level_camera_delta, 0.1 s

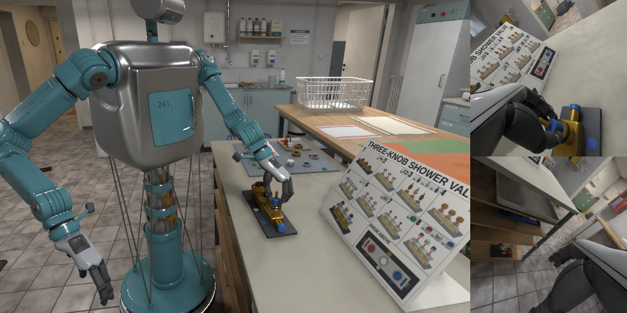R -337 539 526, 0 100 0, 80 0 -60, 96, tips 15 -12 123, 21 106 124, 4 106 125. L 133 444 780, 0 100 0, -87 0 50, 17, tips 16 -31 124, 23 -63 125, 6 -62 125. Base. Camera 1337, 0 36 93, 100 -1 0

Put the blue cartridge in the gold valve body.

R500500500 L500501500501500500503t500502500i500498500m500498500
